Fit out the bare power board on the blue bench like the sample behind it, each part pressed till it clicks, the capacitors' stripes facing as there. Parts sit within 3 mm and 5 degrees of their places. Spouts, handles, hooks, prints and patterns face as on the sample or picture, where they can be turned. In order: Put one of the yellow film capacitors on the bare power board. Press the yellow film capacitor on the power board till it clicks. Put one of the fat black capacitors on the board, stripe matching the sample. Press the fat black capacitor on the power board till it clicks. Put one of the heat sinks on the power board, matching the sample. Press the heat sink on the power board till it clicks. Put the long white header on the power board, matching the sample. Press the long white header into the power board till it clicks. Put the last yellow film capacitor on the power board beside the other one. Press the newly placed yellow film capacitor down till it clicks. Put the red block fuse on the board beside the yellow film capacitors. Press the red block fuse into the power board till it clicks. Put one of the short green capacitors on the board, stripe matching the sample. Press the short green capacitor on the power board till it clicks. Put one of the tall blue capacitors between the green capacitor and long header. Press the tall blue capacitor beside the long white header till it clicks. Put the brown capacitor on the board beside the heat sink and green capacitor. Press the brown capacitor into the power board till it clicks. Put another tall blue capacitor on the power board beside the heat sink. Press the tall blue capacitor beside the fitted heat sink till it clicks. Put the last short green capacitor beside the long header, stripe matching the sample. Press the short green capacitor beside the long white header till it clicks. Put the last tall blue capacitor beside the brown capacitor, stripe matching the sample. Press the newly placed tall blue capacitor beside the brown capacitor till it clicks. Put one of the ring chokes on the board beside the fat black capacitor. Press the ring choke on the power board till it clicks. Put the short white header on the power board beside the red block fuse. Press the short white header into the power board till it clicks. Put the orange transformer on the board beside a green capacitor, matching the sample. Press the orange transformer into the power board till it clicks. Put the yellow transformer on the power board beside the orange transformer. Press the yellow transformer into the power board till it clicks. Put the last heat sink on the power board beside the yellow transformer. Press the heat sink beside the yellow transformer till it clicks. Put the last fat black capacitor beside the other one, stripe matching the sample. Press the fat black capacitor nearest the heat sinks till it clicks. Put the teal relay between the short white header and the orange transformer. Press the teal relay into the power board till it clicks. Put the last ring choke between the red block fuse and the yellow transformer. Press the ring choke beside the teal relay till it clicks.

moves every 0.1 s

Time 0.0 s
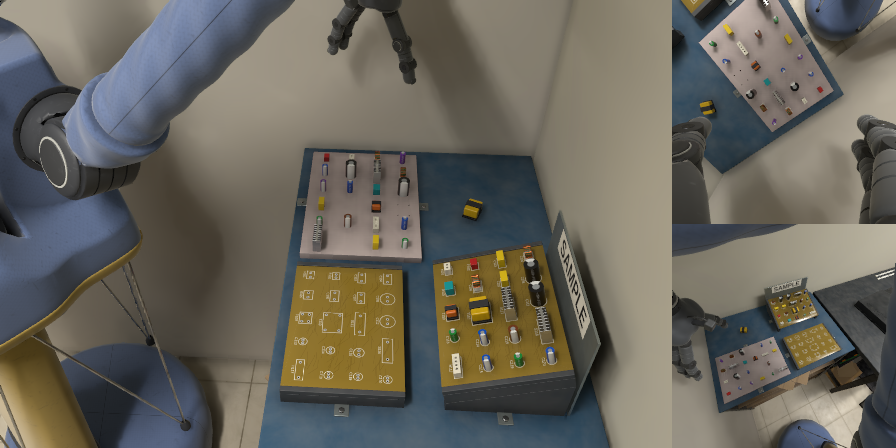C542 R519657548500600500426500568152t500408677i515590678m485590678e487561442

R498499500
B497503500
B489511500
B478522500
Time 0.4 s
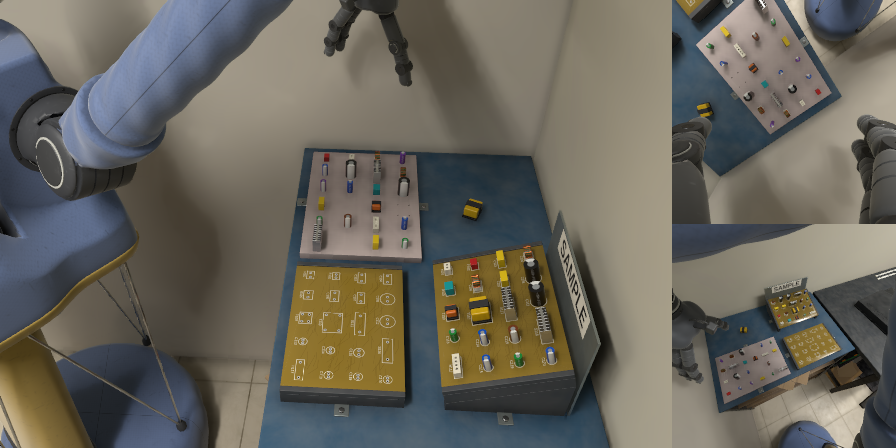C542 R516658548499600500426500568152t500408677i515590678m485590678e485561442

B469531499
B463537499
B460539499
B461538499
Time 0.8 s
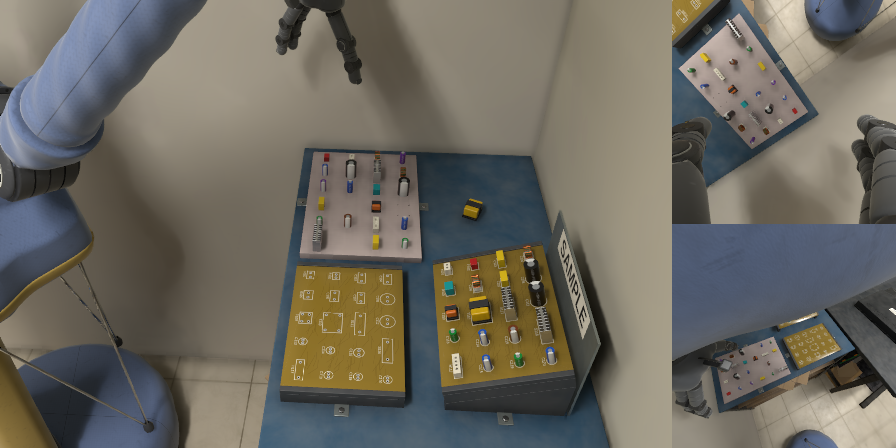C542 R493657547500600500426500568152t500408677i515590678m485590678e463561441

B465535499
R501500500 B473527499
B483517500
hold
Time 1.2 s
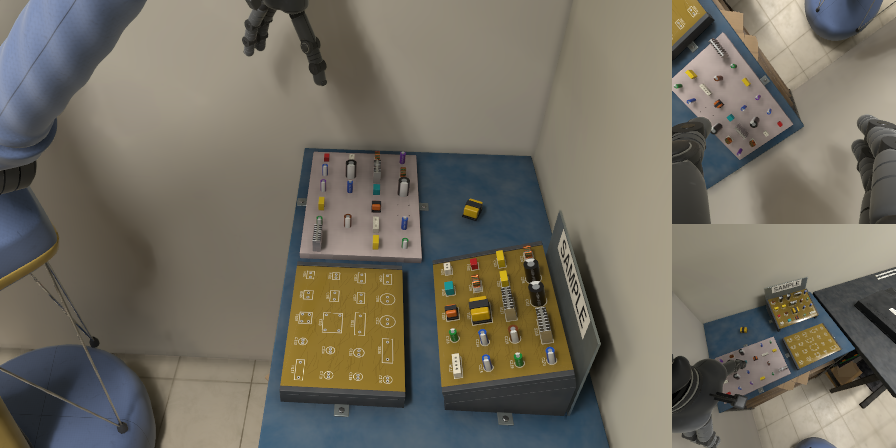C542 R477657546500600500427500568152t500408677i515590678m485590678e446561440

hold
hold
hold
hold
